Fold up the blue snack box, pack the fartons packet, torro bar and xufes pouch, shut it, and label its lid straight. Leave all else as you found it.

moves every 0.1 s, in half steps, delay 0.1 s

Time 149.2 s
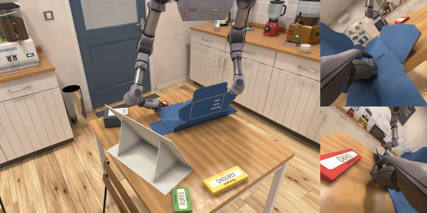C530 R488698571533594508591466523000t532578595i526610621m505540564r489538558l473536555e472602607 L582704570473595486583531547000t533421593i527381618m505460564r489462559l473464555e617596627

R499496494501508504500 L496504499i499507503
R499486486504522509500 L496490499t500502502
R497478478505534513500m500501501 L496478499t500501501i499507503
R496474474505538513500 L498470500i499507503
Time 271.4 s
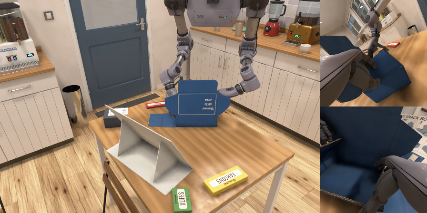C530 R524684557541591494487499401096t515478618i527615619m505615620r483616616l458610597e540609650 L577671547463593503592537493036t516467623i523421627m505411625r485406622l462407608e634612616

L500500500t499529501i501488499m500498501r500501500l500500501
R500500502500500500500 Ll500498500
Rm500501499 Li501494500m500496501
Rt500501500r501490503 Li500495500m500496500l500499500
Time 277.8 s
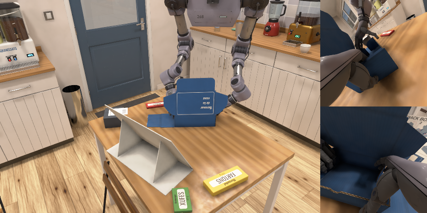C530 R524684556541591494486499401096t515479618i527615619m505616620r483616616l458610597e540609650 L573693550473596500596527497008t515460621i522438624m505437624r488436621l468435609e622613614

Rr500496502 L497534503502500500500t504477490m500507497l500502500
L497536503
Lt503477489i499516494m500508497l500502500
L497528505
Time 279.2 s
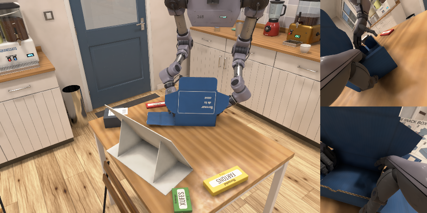C530 R523680557540591492487497401096t515479618i527615619m505614620r483616617l458610597e539608653 L573694550473596500596527497007t515460621i522438624m505437624r488436621l468434609e622614614

R469444524485500495500m500504498
R469450526485500497500m500507497 Lt504479490i499514495l500503500
R479470517r500498501
Rm500501500r500503499
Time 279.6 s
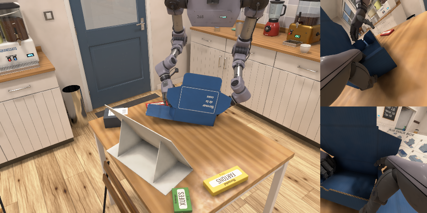C530 R517669561541590483487487402096t515479618i527615619m505615620r483612618l458610597e529604664 L573695550472596500596528497003t514457620i522440624m505438624r488436621l468434609e623614614

Rr500504499
Rr500503499
Rr500502499
hold
R499500502
R497500503
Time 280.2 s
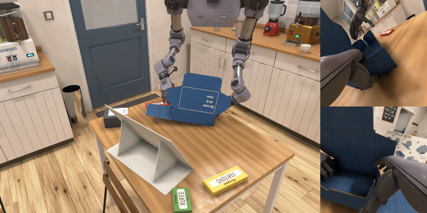C530 R516667562541589482487486402096t515479618i527615619m505616620r483615616l458610597e527603666 L573695550472596500596528497003t514457620i522440624m505438624r488436621l468434610e623614613

hold
hold
hold
Rt505502502i500502499
Rt532521505i501509495m500506499r500502499
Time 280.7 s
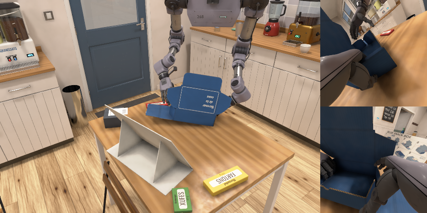C530 R516667562541589482487486402096t515479618i527615619m505616620r483616616l458610597e526603666 L573695550472596500596528497003t514457620i522440624m505438624r488436621l468434610e623614613

Rt558555495i502519487m500517496r499508496l499503498
Rt557586475i503523483m500527490r498519490l499506495
Rt521599456i502516487m500530484r498522488l499506494
Rt488576460i501510491m500521486r498517489l498509491
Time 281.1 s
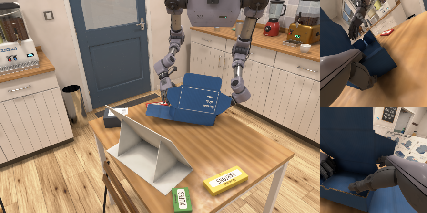C530 R516667562541589482487486402092t571525615i529632608m505632616r482624612l458614595e526603666 L573695550472596500596528497003t514457620i522440624m505438624r488436621l468434610e622614613

Rt478542477i501505494r499509492l498507492
Rt485513496i500502498m500501499
Rt493498506i499493507m500481514r501493505l500500499
Rt490489514i498483515m500424520r505446520l505478513
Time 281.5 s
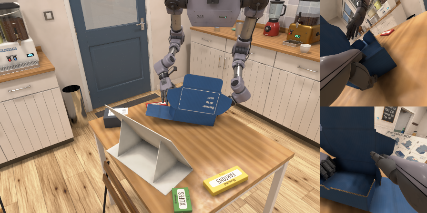C530 R516667562541589482487486402032t562600576i530642598m505652603r480642600l456619589e526603666 L573695550472596500596528497003t515457620i522439624m505438624r488436621l468435610e622614613

Rt482483516i497477518m500393484r509403496l514436509
Rt476485510i497476515m500411449r507408456l517419476
Rt481490505m500458445r504447443l512441454
Rt489495500i499491505m500493471
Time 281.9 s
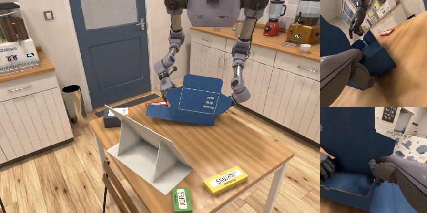C530 R516667562541589482487486402000t544585593i527620616m505546597r489549601l469558599e526603666 L573695550472596500596528497003t515457620i522439624m505438624r488436621l468435610e622614613

Rt496495502
Rm500501494r500501494l500500494
R498502500495494503500r500501495l500501496
R497502497488484509500t500499500i500499500
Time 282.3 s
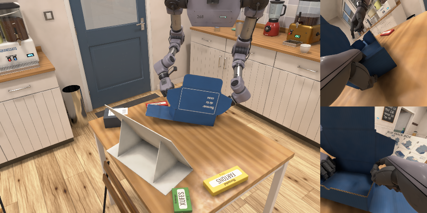C530 R516667562541589482487486402000t533579594i527611621m505539568r489537562l473535557e526603666 L573695550472596500596528497003t515457620i522439624m505438624r488436621l468435610e622614613

R495504495483478514500
R494502493481476517500
R492502492481474517500
R494502491481474517500
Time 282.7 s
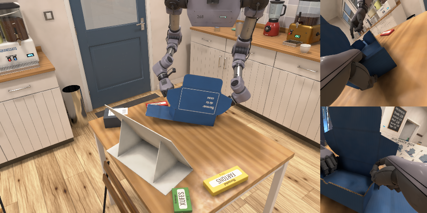C530 R515668561536591477502475403000t533578594i526610621m505540564r489537558l473536555e521603666 L573695550472596500596528497003t515457620i522439624m505438624r488436621l468435610e622614613

R493502489481472517500
R495500489481474515500
R493500489481474515500
R495500489481474515500
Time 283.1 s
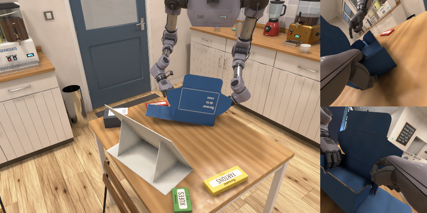C530 R513668558530591471524464410000t533578594i526610621m505540564r489537558l473536555e513603665 L573695550472596500596528497003t515457620i522439624m505438624r488436621l468435610e622614613

R495498487481474517500
R494498485481474517500
R497496486481474515500
R496494484481474515500
